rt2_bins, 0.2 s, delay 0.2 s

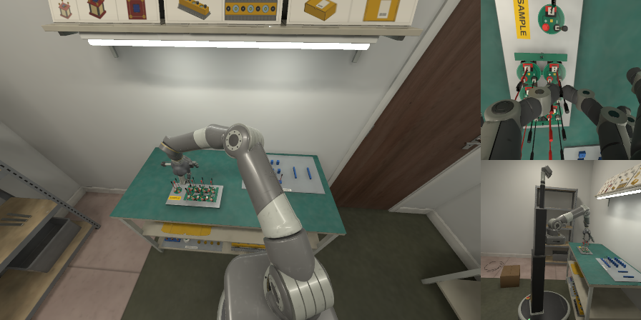R 634 381 146, 11 -2 -99, 97 -20 11, 0, tips 0 -13 175, 30 94 176, 0 10 178, -30 94 176. Base. Head -7 46. Camera 20 147 897, 69 -9 -72, -12 -99 0

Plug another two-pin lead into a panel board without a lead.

0 128 128 125 128 128 128 255 128 128 128 128 128 128 128 128 128 128 128 128 128 128 128 128 128
